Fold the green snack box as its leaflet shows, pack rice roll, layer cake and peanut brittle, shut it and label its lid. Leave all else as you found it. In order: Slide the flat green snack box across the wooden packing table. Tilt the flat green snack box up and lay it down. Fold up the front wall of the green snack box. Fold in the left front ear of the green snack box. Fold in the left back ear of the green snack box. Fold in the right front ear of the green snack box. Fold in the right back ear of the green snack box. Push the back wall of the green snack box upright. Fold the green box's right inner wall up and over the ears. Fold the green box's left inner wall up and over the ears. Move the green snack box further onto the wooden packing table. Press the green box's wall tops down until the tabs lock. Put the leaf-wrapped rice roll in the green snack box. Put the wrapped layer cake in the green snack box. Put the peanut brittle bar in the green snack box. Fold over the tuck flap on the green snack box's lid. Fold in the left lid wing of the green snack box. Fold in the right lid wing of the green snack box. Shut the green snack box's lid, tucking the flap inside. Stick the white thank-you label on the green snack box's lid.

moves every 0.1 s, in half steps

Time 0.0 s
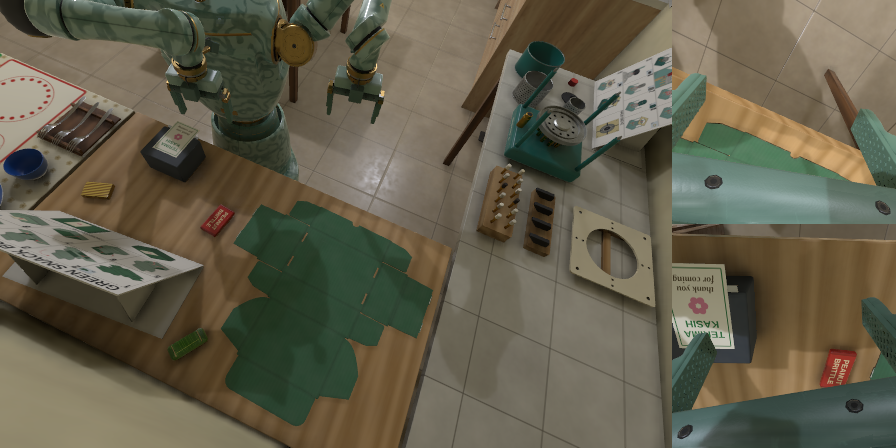C563 R437662402500600500599500485110e365608410 L530659408499600500599501484110e541588478

hold
R499494502 L499496502
R501484503e500482509 L501486503e501486503
R501472503e502466517 L501472503e503472504
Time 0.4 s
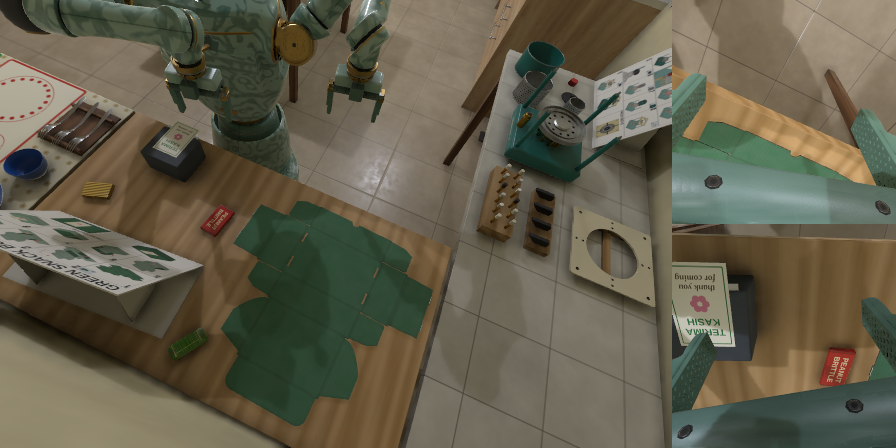C563 R437660402500600500599500485110e365607411 L530657408499600500599501484110e541587479

R502462505497500501500e502454522 L500460504498500499500e504460505
R500454504e503450524 L500452504e504456505
R499448502e503448524 L501448503e504454505
R499452502e502452522 L499454502e506456501
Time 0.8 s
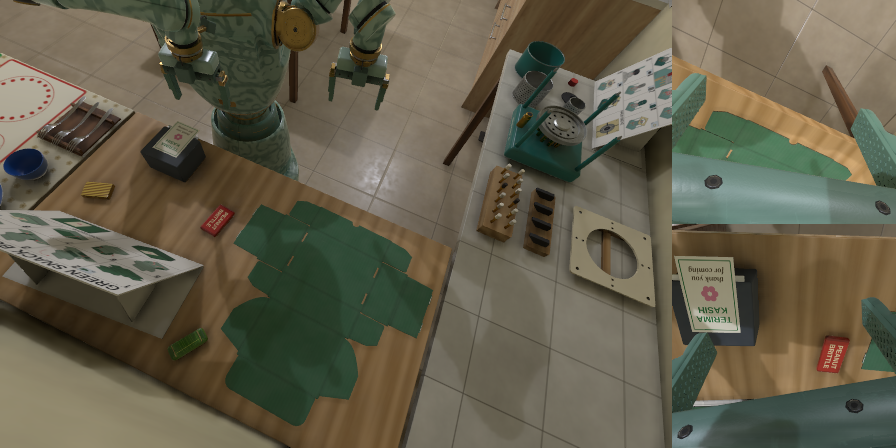C563 R437650403499600499599500485110e366596416 L531647409499600499599500484110e542577480

R499454502e503454520 L500456500499500502500e506456501
R500456500e503454520 L500456500e506456501
R500460500e504456518 L499458502e507458499
R499460502e502458517 L499460502e507458499
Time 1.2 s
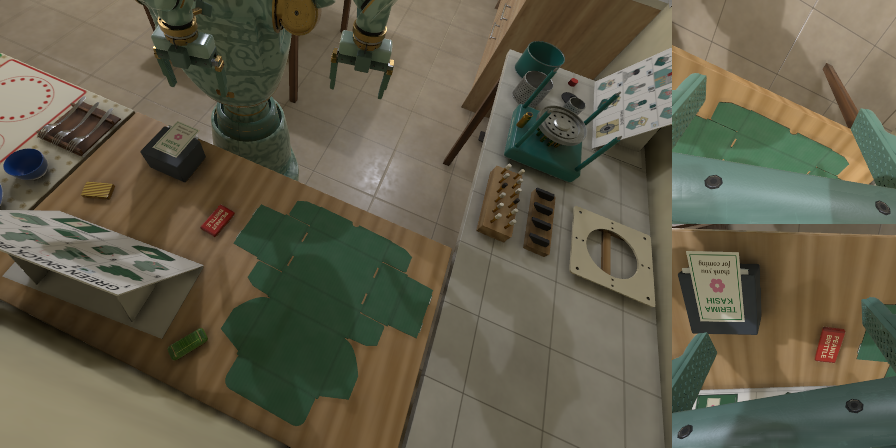C563 R437641403499600499599501485110e367586420 L531638409499600499599501485110e543568479

R500458500e502456517 L500458500e507458499
R500456500e504456518 L500456500e505458498
R499460502e503460515 L500460500e505460498
R499462502e503460515 L500462500e505460498
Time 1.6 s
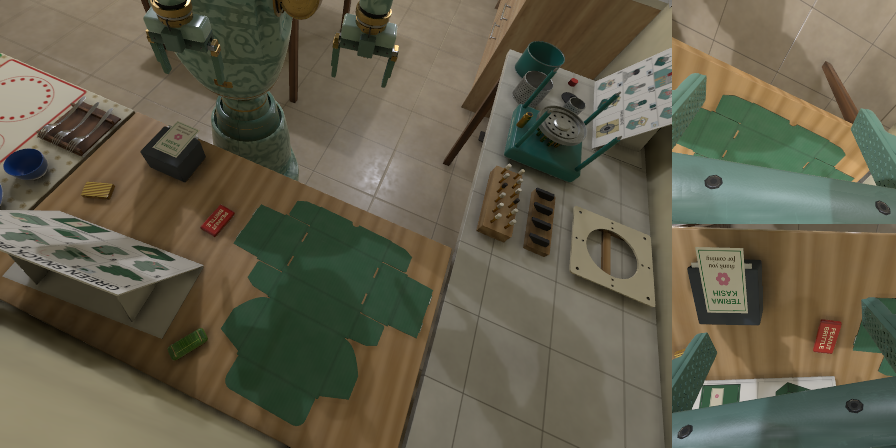C563 R437632403499600499599501485110e368577424 L531629409499600499599501485110e544559479

R500462500e503460515 L498462499e506460497
R500458500e504458514 L498458499e506460497
R500458500e504458514 L500458500e506460497
R500460500e504458514 L499458502e506460497
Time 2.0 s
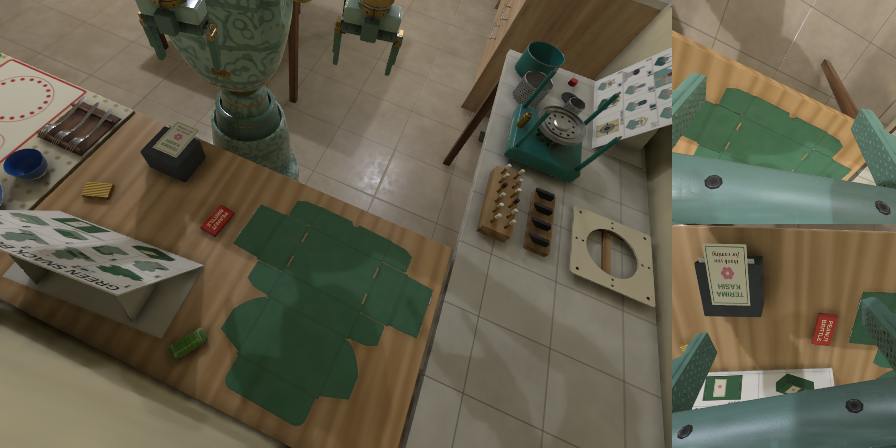C563 R437623403499600499599500485110e369568427 L531620409499600499599501485110e546550478

R498462499e504460514 L498462499501500498500e506460497
R498468499501500498500e503464511 L498468499e506462492
R499478497e503472506 L498478499e508470493
L500490500e507486495
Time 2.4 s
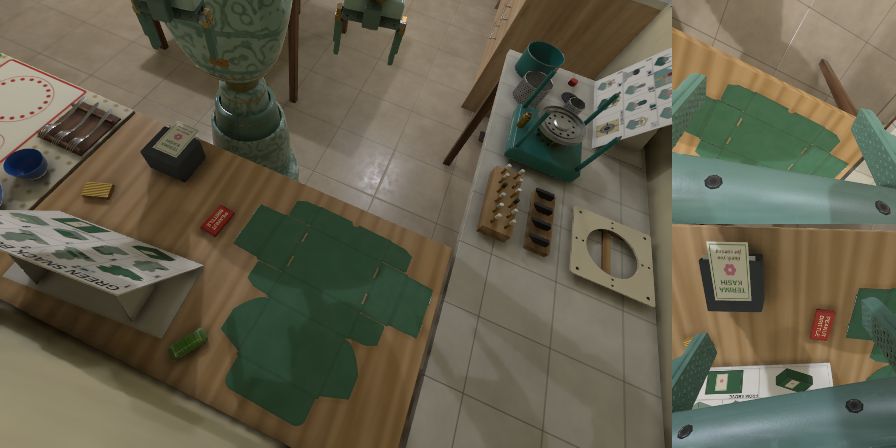C563 R437617402500600500599500485110e369561429 L530614409500600500599500485110e547542477

Le504498497
hold
R500496500500500500500 L500496500
hold
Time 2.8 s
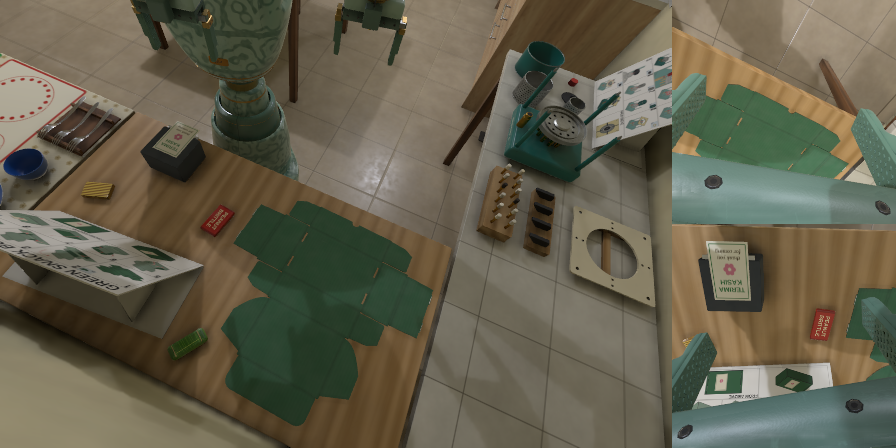C563 R437618402500600500599500485110e369560429 L530614408499600500599501485110e548542477

hold
B500502500
B500505499
B500509498
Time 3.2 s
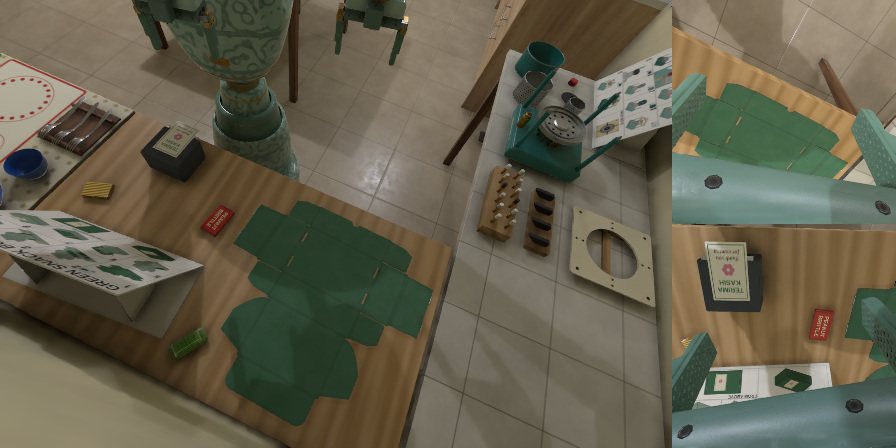C563 R438617402500600500599500485110e370560429 L531614408500600500599500485110e549542477

L502500501 B500513497
B500517496
B500521495
B501525494
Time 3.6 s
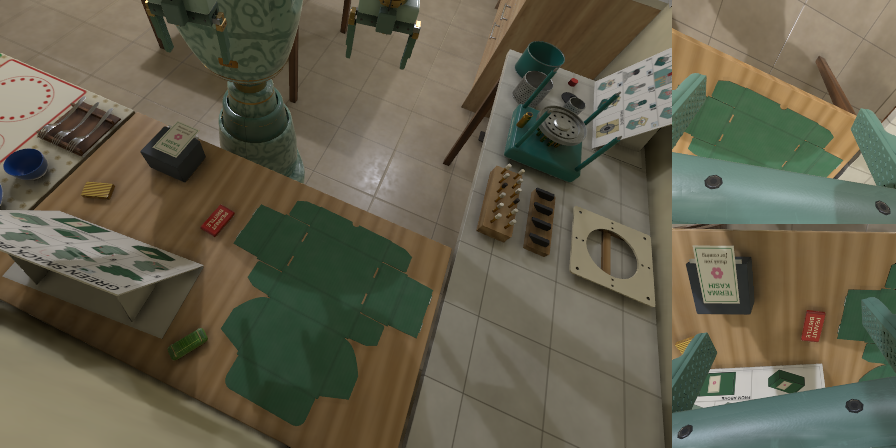C563 R445617401500600500599500484110e376560429 L538614406500600500599500483110e555542474

B501529493
B500532493
B500535492
B501539491
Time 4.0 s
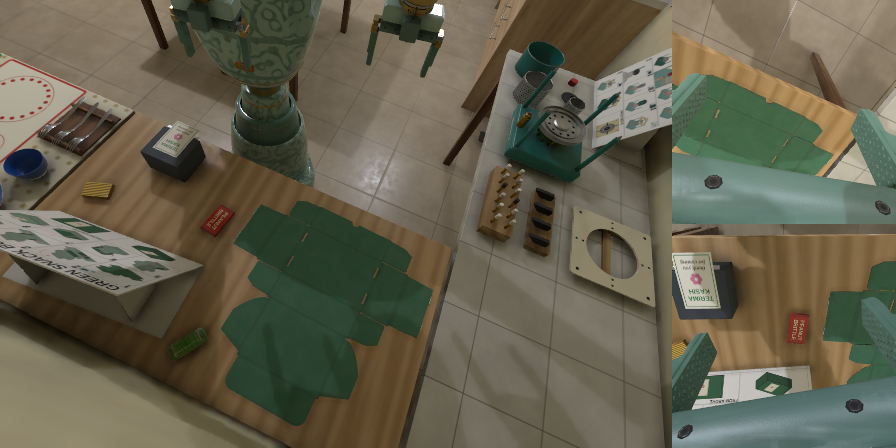C563 R456617398500600500598500481110e388560428 L550614401499600500598500481110e568542469

B501541491
B501544490
B501547489
B501549489
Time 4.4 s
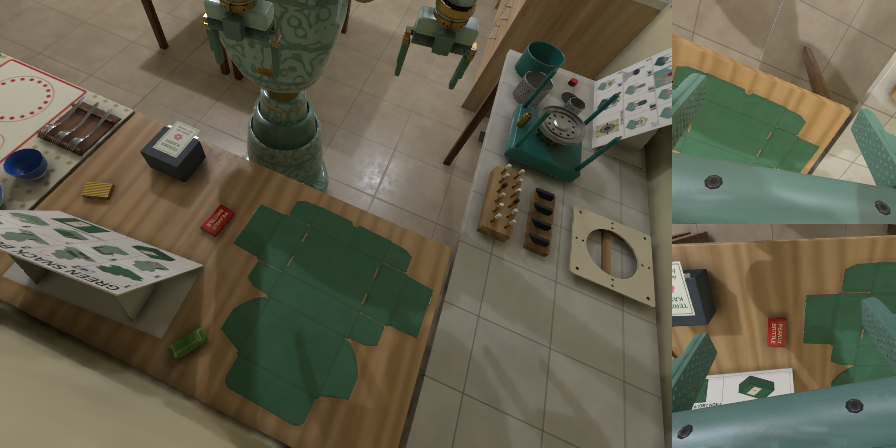C563 R472617394500600500598500478110e404560426 L566614394499600500598500478110e585542462

B501550489
B501552488
B501554488
B501555488
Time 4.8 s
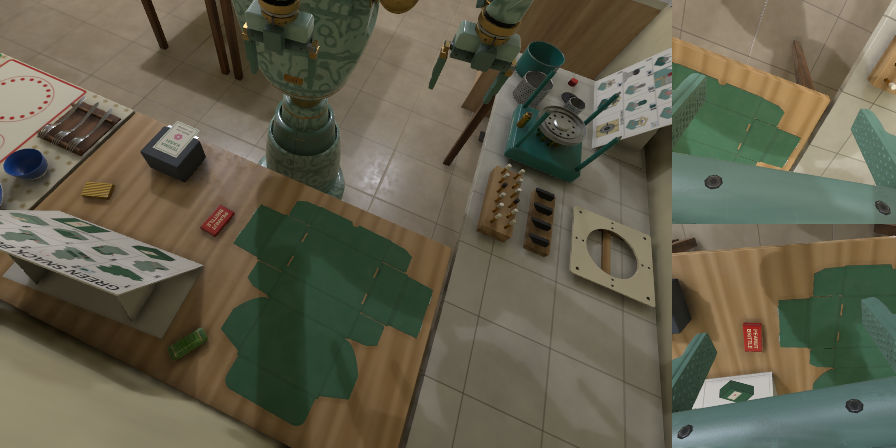C563 R490617389500600500597500475110e424560423 L584614385499600500597501475110e606542453

B501554488
B501555487
B501555487
B501555488
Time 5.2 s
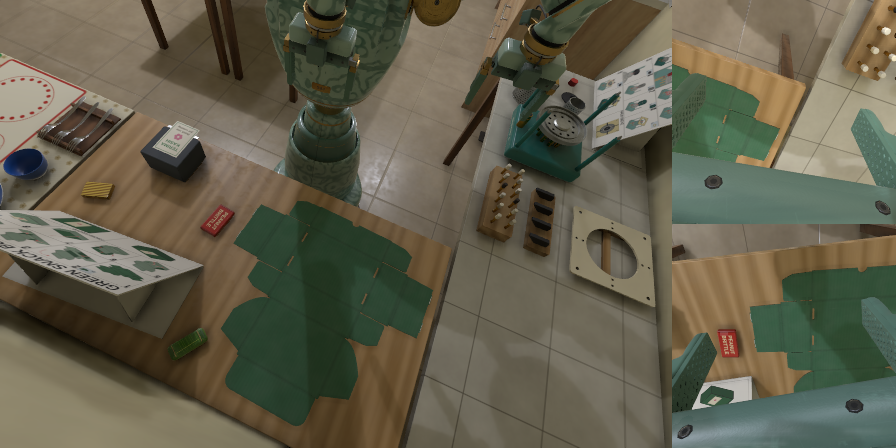C563 R509617383500600500596500471110e444560420 L603614376499600500596501471110e627542442

B501554488
B501553488
B501552488
B501551488
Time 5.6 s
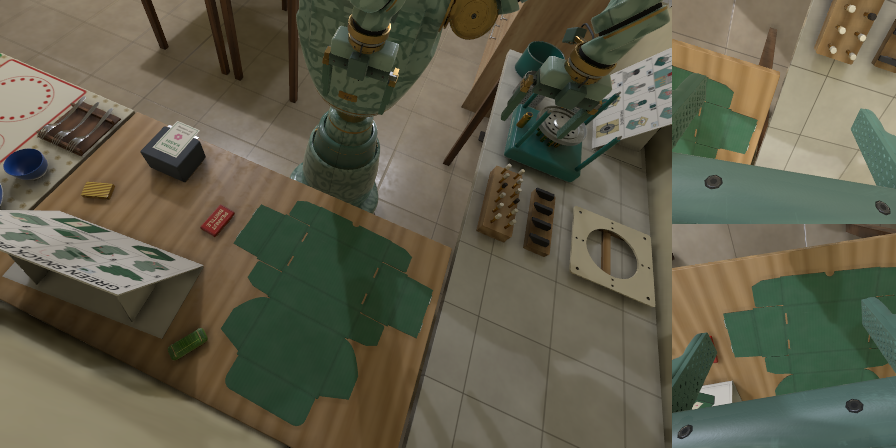C563 R527617376500600500595500468110e463560415 L620614366499600500595501468110e647542431

B501549489
B501547490
B501543490
B501541490
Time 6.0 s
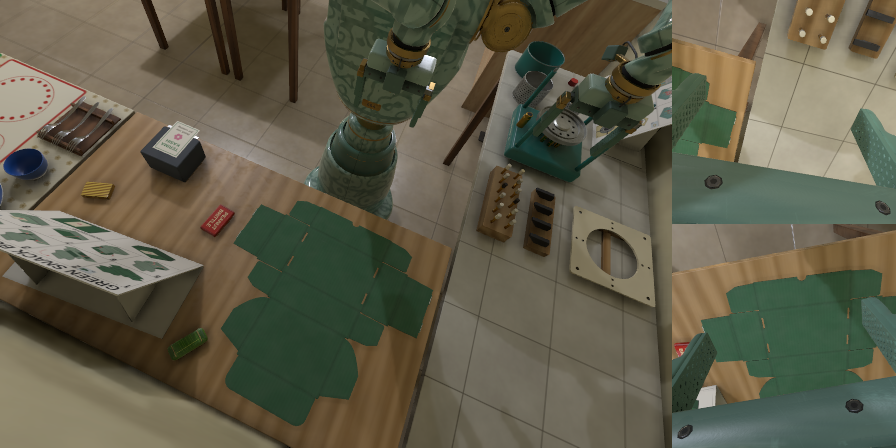C563 R543617370500600500594500465110e480560411 L635614357499600500594501465110e664542421

B501538491
B501535492
B501531493
B500527494
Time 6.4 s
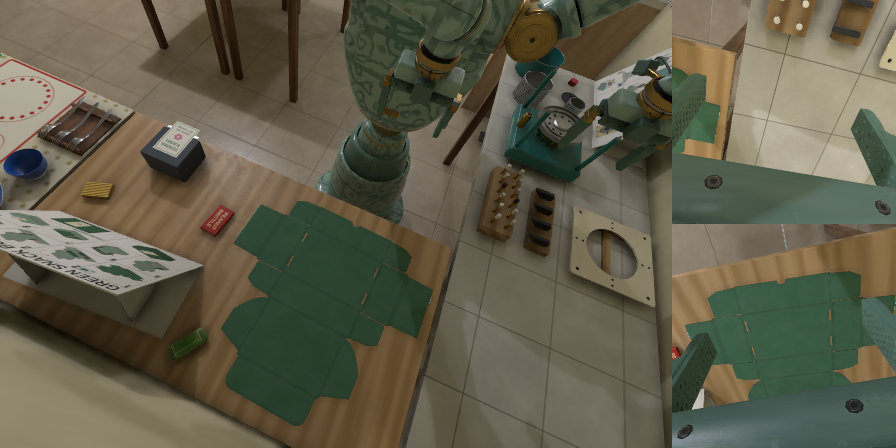C563 R554617365500600500593500463110e493560407 L646615349499600500593501463110e677542413

B500524495
B500521496
B500516496
B500512497
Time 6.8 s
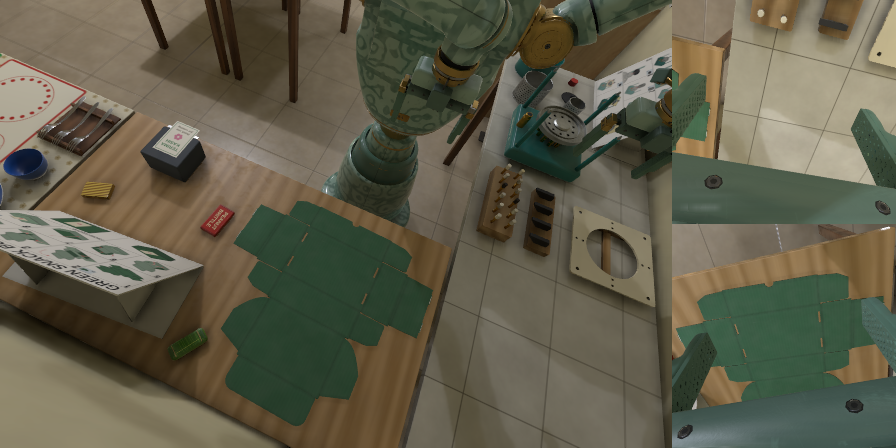C563 R560617362500600500592500462110e500560405 L652615345499600500592501461110e685542408

B500508498
B500504499
hold
hold
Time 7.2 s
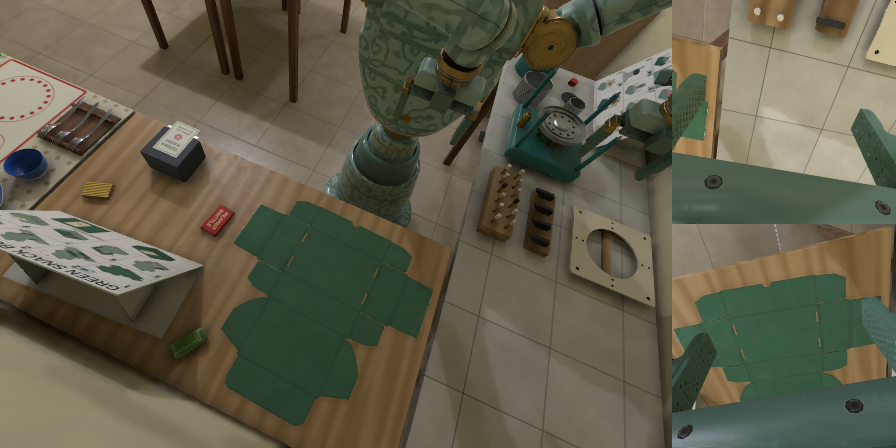C563 R561617362500600500592500461110e502560404 L653614345499600500592501461110e687542407

hold
hold
L505502496499500502500
L511504488497502505500
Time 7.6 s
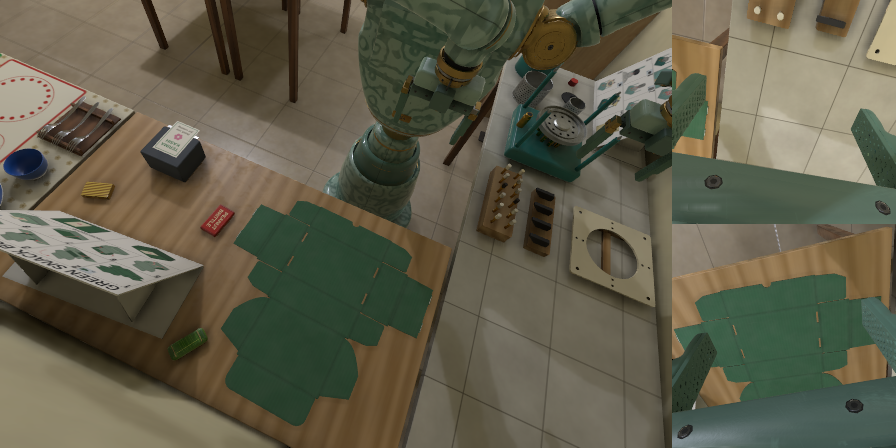C563 R561617362500600500592500461110e502560404 L654615344498600500592501461110e687542407

L519506481494504508500
L526512473493506510500
L529518466492506511500e544550489
L533528459491508513500e550564486
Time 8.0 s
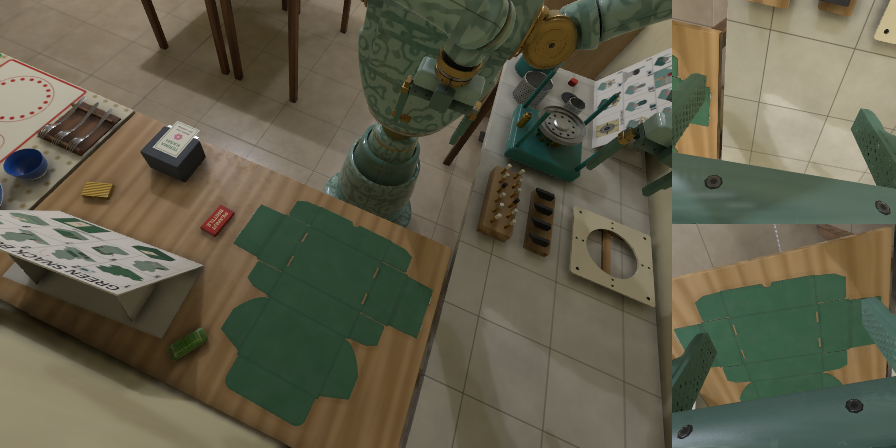C563 R561617362500600500592500462110e502560404 L659618337490599494590507457110e694550405

L535538455490510515500e549574485
L535548451488512514500e547584480
L529562445488514514500e543594471
L519574442488516514500e536604462
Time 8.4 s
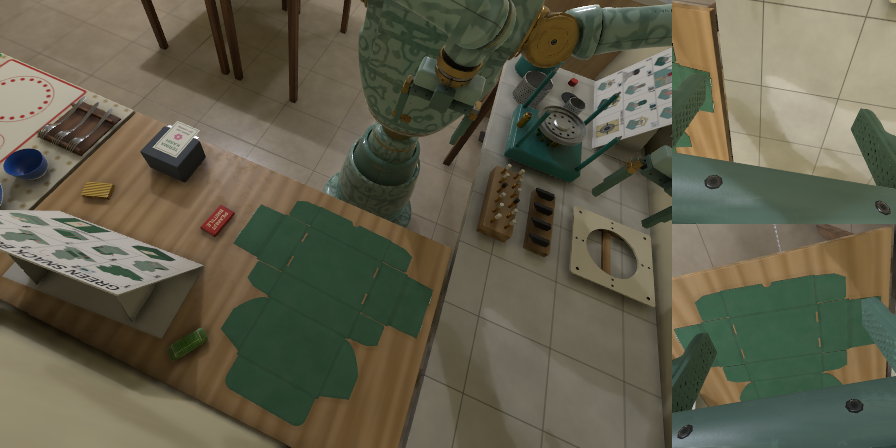C563 R561617362500600500592500462110e502560404 L665630326478597489584513447110e704568401

L507588440489518512500e525610457
L492600437490522511500e511616445
L470608437490528506500e497618437
L448610436489532503500
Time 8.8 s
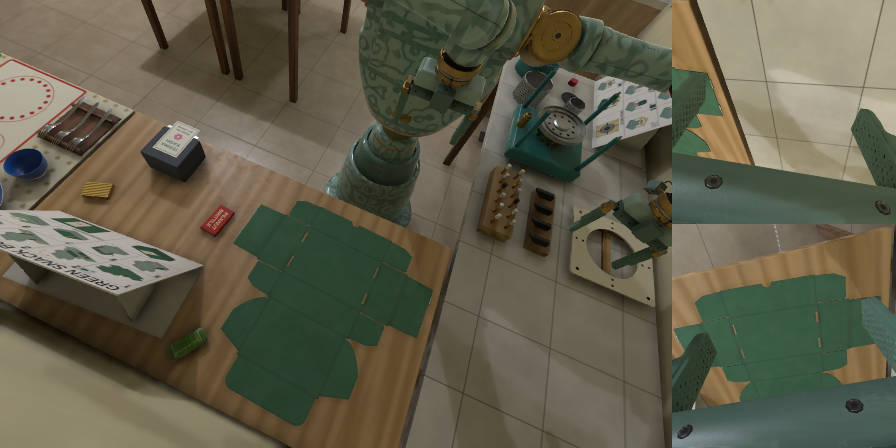C563 R561617362500600500592500462110e502560404 L660651313468594487571515431110e707593389

L426608438488536501500
L406606442488540498500e446598422
L389594444488544493500e431582421
L374582447485548490500e415570417
